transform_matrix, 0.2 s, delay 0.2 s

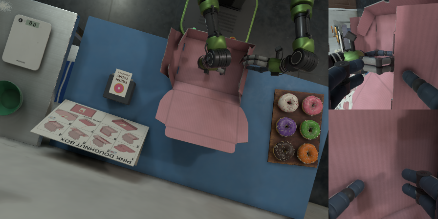R 503 5 33, -3 40 -92, -6 91 40, 52, tips 0 -35 146, 12 34 146, -12 34 147. L 460 127 136, 9 -86 -50, 9 51 -86, 54, tips 0 36 145, 12 -35 147, -12 -35 147. Base. Camera 793 -157 1377, -3 -1 -100, -28 96 0
right matrix: -0.998 -0.065 -0.028 0.503 -0.071 0.914 0.399 0.005 0.000 0.400 -0.917 0.033; gripper: 0.052; thumb: 0.000 -0.035 0.146; index: 0.012 0.034 0.146; middle: -0.012 0.034 0.147
left matrix: -0.992 0.085 0.092 0.460 -0.036 0.508 -0.860 0.127 -0.120 -0.857 -0.501 0.136; gripper: 0.054; thumb: 0.000 0.036 0.145; index: 0.012 -0.035 0.147; middle: -0.012 -0.035 0.147
base: 0.000 0.000 0.000

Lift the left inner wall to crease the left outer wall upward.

right matrix: -0.997 -0.071 -0.031 0.503 -0.078 0.905 0.419 0.004 -0.001 0.420 -0.908 0.021; gripper: 0.077; thumb: 0.000 -0.060 0.146; index: 0.012 0.034 0.147
left matrix: -0.992 0.084 0.093 0.458 -0.038 0.504 -0.863 0.116 -0.119 -0.860 -0.497 0.129; gripper: 0.052; thumb: 0.000 0.034 0.145; index: 0.012 -0.034 0.146; middle: -0.012 -0.034 0.146
